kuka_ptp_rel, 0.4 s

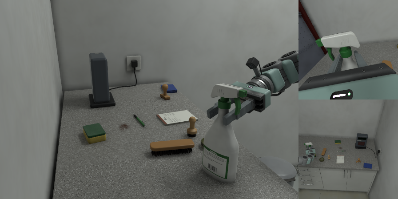R joints -84 29 17 -6 81 -26 64, 228 773 186, -65 72 -26, 74 67 0, 43. Torso joints 376. Base. Camera -433 873 471, 93 12 -34, 12 -99 -1

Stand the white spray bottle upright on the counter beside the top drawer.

PTP_REL {A1 -1.65, A2 0.88, A3 3.55, A4 -1.17, A5 -3.40, A6 -1.17, A7 -3.30}
